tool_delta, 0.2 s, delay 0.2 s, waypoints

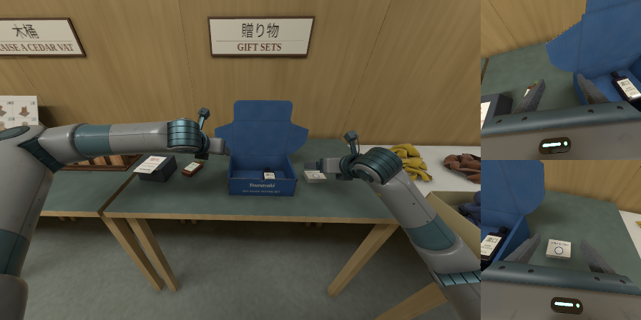R 319 369 521, -1 57 82, 100 0 2, 103. L -94 322 551, 15 61 77, 98 0 -19, 84. Base. Head 6 33. Camera 1292, 0 55 84, 100 0 0

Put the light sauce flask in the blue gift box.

R500500500500500500500 L471376536485485513499 B500500500 E499500
